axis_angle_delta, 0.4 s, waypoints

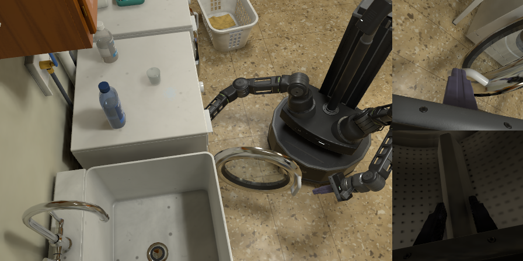R 738 -588 596, 78 -22 58, 58 59 -56, 39. L 560 158 566, 23 -57 -79, -47 -78 42, 0. Camera 1305 113 2002, -40 -34 -85, -60 80 -4

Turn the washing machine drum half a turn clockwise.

right position: -2.0 -2.0 1.8; rotation: 0.71 -0.71 0.00 9.9; gripper: 3.6
left position: 0.0 0.0 0.0
